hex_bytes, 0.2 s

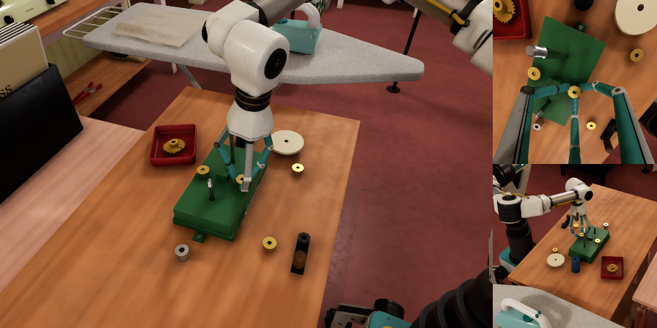R -12 536 497, -10 99 4, 89 10 -45, 21, tips 0 -17 199, 14 8 198, -15 8 198. Camera 598, -1 70 71, 100 1 0

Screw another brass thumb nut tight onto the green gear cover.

8047FF7FC8027FBD13F6C8008008007FB80D7FD800800800
